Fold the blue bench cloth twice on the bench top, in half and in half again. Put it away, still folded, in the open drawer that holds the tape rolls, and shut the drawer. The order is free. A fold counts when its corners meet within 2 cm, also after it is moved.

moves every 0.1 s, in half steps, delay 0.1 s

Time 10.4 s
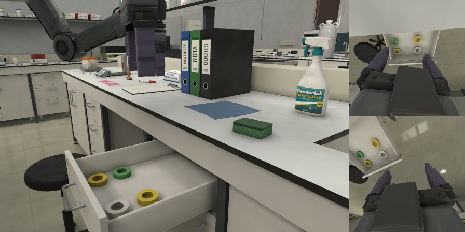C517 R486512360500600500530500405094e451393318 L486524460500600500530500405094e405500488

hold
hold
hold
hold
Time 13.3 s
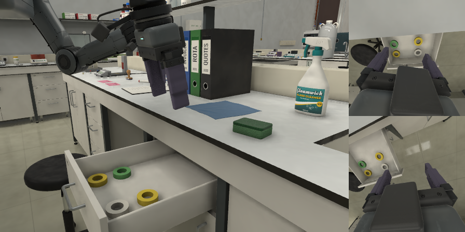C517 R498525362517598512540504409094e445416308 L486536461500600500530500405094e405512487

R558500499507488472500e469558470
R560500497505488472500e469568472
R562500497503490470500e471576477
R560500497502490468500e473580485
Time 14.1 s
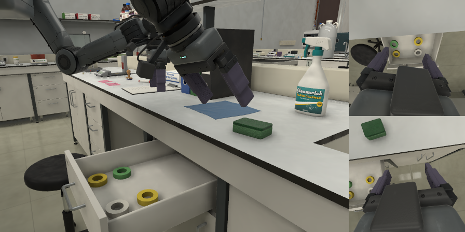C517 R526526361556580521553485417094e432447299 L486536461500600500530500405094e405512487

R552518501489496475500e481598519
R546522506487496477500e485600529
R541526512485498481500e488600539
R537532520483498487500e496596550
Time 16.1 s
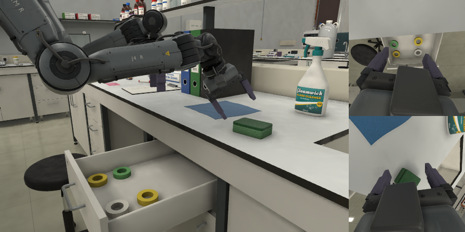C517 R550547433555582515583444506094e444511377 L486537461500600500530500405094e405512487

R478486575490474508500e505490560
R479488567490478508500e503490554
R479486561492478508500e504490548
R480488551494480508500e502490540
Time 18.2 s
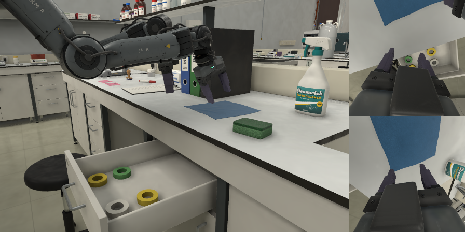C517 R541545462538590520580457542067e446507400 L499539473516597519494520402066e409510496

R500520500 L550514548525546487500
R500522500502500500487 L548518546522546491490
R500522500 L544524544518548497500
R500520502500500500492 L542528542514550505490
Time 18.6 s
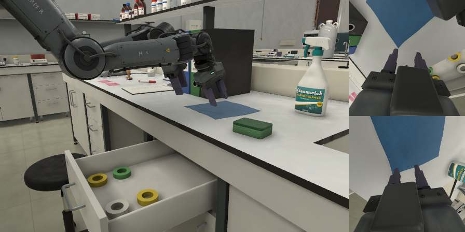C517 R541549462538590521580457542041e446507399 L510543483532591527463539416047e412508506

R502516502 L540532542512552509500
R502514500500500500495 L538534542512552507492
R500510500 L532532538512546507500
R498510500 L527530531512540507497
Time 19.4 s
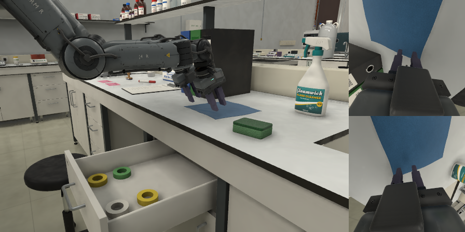C517 R541554462538590520580457542027e446507399 L523554497539590520420543458026e417502514

L498500500500500500500
R500498500 L500500500
hold
R500504500 L502504500
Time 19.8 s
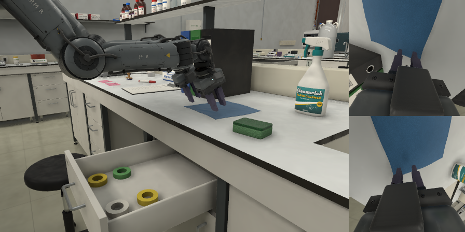C517 R541554462538590520580457542027e446507399 L522554497539590520420543458026e417502514

R500510502 L502510500
R502510502 L502512500
R502510502 L502510500
R502510502 L502510500
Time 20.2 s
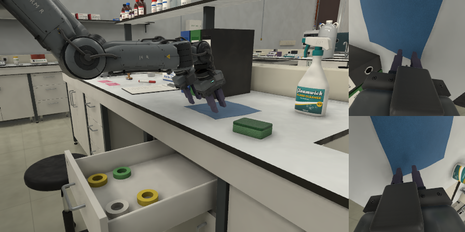C517 R541556462538590520580457542027e446507399 L523556497538590520420543458026e417502514

R500510502 L502510502
R500510502500502498500 L502510502502500500500
R502510502 L502510500
R500512498 L502512498
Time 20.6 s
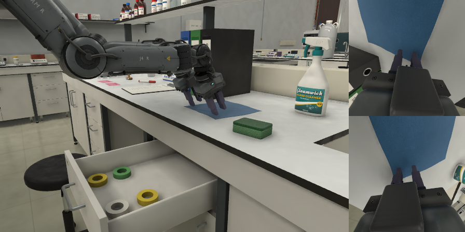C517 R541558463539590520580456541027e446507399 L523558497538590521420544459026e418501514

R500510498 L502510500
R500512500 L500510500
R500500500 L498500500
R496500500
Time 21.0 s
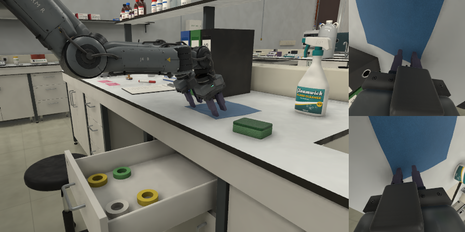C517 R542559463539590520580456541027e446507399 L524559497539590521420544459026e418501514

hold
R500500500
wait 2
R500504500 L498502502
L498504500
R494506494500498500500 L492504494
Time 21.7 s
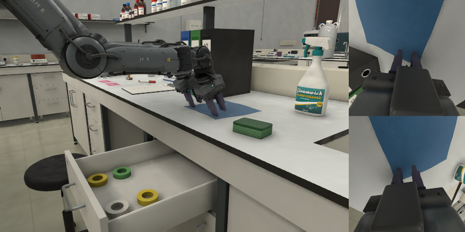C517 R541559463539590520580456541027e446507399 L523559497539590521420544459026e418501514

R487506487 L487504487500498500500
R477506475498498502500 L475504475500496500500
R470506464498496502500 L464504462500496500500
R462504456500496500500 L454506454500496500500
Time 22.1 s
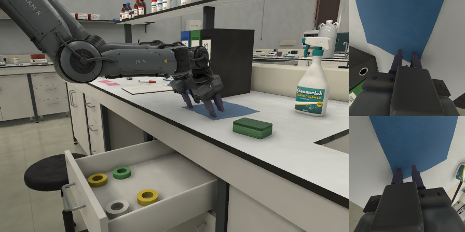C517 R538559460539590520579456543027e444509397 L520559494538590521421544457026e416503514

R454506452500494500500 L450504448500496500500
R454506450500494500500 L449504445500494502500
R454506450500494502500 L450506448500494502500
R458506454498496502500 L454504452500496500500
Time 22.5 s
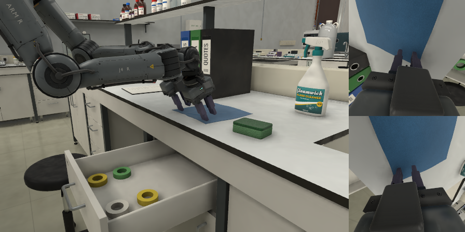C517 R529559449538590523577456545027e434516389 L510559483537590523423544454026e410507512

R466506460498496500500 L458504458500496500500
R475506471 L469504470
R483506481500498502500 L481504481
R490506492 L490504490500498502500
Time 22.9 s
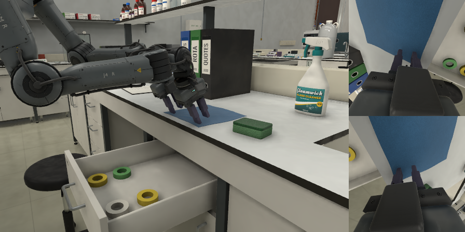C517 R523559442538590523576456547027e425519385 L502559475537590524424544452026e407510511

R494506496
hold
hold
R496494498 L498492498
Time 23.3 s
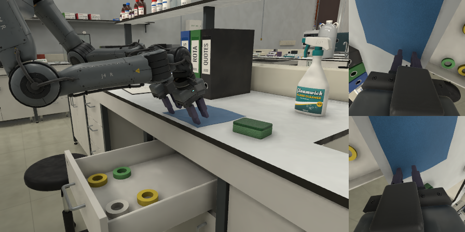C517 R523559442537590523576456548027e424519385 L502559474536590524424544452026e407510511

R496482498498498502500 L498482498498502500500
R508478504494498508500 L508478502494502506500
R519484511491500514500 L521482513489500514500
R531494518487500519500 L533494520487500519500
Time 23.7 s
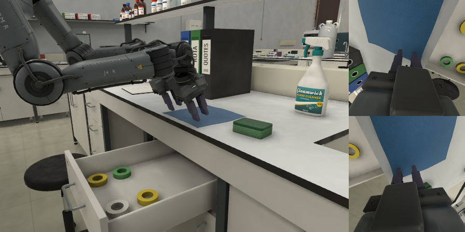C517 R523556442533592521578461550027e426519388 L503556475533592521422539451026e406511508

R535506522483500525500 L535506524485500525500
R537508526483500527500 L535510524483500527500
R537506524483500527500 L535510522483500527500
R531506520485500525500 L531508520485500523500
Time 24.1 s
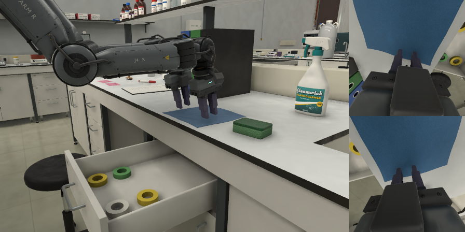C517 R531557447515598509583483553027e442510397 L510557480515599509417517447026e414507497

R527506517487500519500 L527504515487500519500
R517506511489500514500 L517504511491500514500
R508504506494500510500 L510502506496500508500
R502502502 L502502504
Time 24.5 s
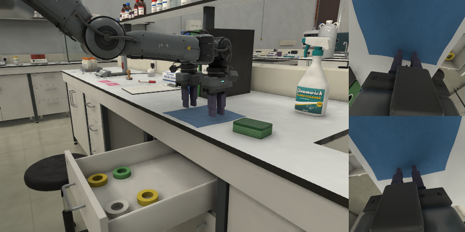C517 R537558450501600500584499554027e457496405 L516558483501600500415501447026e426496494

hold
hold
hold
hold
R500504500 L502502500500500502500
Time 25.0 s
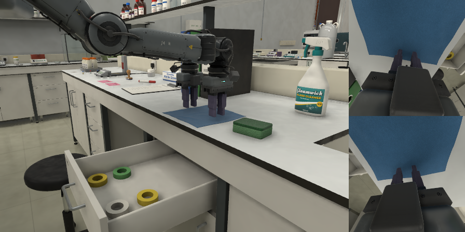C517 R537558450500600500584501554027e459493406 L516558483501600500415500447026e428495494

R500508500 L502506502500498502500
R502510502 L502508502500498502500
R502510502 L500510502
R502510500 L502510502
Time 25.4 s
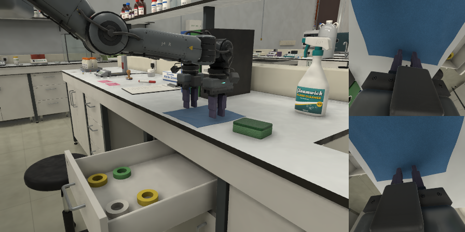C517 R537560450500600500584501554027e460493406 L516559484499600500416499446026e429494494

R502510500 L502510502
R502510500 L500512500
R500512500 L500512500
R500500500500500500497 L500500500
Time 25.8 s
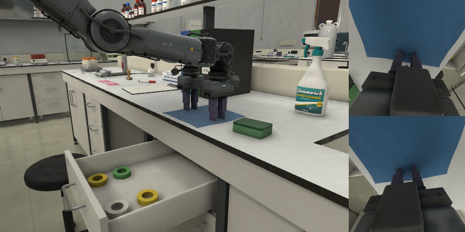C517 R537562451500600500584500554027e461492406 L516562484499600500416499446026e429493495

hold
hold
R498500500500500500508
hold
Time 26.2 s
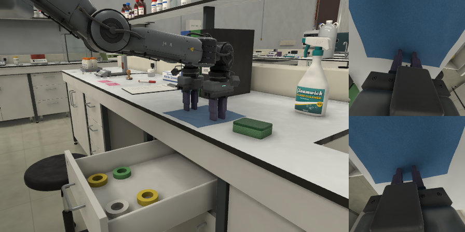C517 R537562451500600500584500554025e461492406 L516562484499600500416499446026e429493495

hold
hold
R500504500 L500504500
R500506500 L500506500
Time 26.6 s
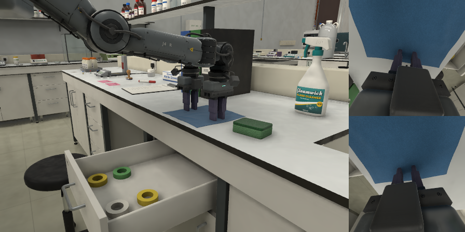C517 R537562451500600500584500554025e460492406 L516562484499600500416499446026e429493495

hold
hold
L496506500
R498506500500500500490 L496506500500500500490
R498506500500500500490 L496506500500500500490
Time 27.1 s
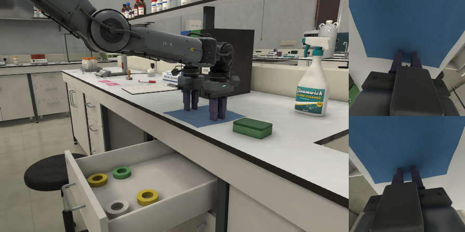C517 R537562451500600500584500554025e460492406 L517562484500600500416500446026e430493495

R496506500500500502490 L496506500500500502490
hold
R496506498500500500492 L496506500500500500490
R496506498500500500492 L496506498500500500492
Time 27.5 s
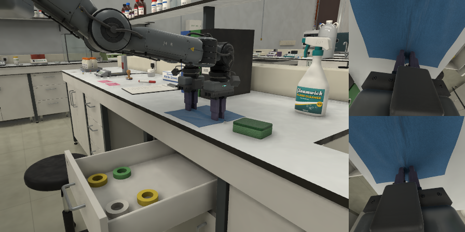C517 R537562451500600500584500554015e461491406 L517562484499600500416500446016e430493495

R496506498500500500492 L496506498500500502492
R496506498500500500493 L496506500498500502492
L494506500498498500494
hold
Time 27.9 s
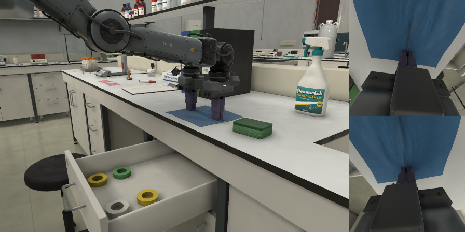C517 R537562451500600500584500554005e460492406 L517562484500600500416499446006e430492495

L496506500
R496506498498500502495 L496506500500500502495
hold
hold
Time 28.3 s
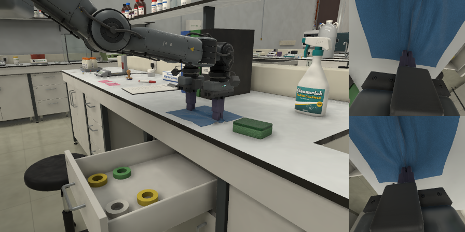C517 R537562451500600499584501554002e461492406 L517562484500600500416499446002e429493495

hold
hold
R500500500502500496500 L498498502502500498500
R504492504506500492500 L502488504506500492500
R512478509511500486500 L512474511511500485500
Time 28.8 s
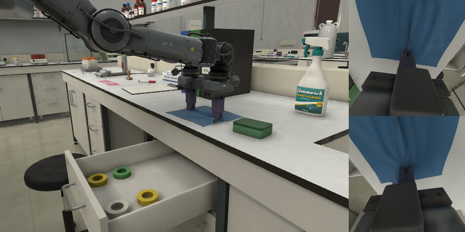C517 R538562451501600500584499554002e460492406 L517562484500600500416500446002e429493495

R523462513513500479500 L521464515513500479500
R531452518515500473500 L529452521515502475500
R537446522517500471500 L535446526519502473500
R545442528519500471500 L545440530519500471500
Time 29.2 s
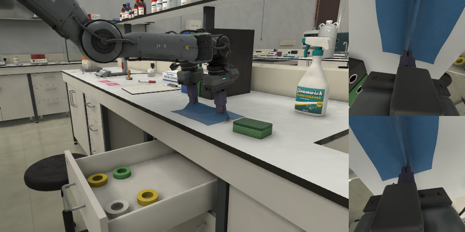C517 R542554454516598510583481553002e456498403 L521554487516598510417518447002e425498498

R554436533519500473500 L552436533517500471500
R552438533517500475500 L550440532517500475500
R547444530515502477500 L547446530515500477500
R533462520511502483500 L533460524511500483500
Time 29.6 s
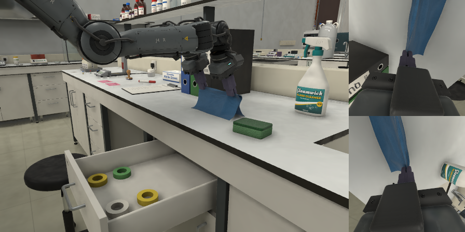C517 R553540461535591523576458549002e456498402 L532540494536590523424543452002e426495507

R519478513507500488500 L517476515506500490500
R510490504 L508490506
R504496500
hold
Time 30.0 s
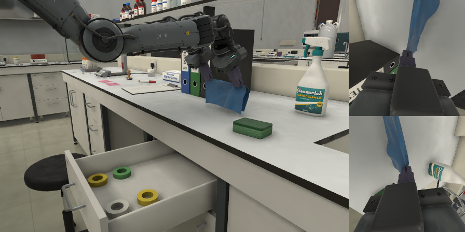C517 R558534464544585528572448546002e457497402 L537534497544586528428552454002e428493511

hold
hold
hold
hold
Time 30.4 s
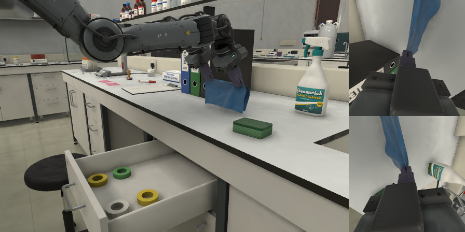C517 R558534464544585528572448546002e457497402 L537534497544586528428552454002e428493510

hold
hold
hold
hold
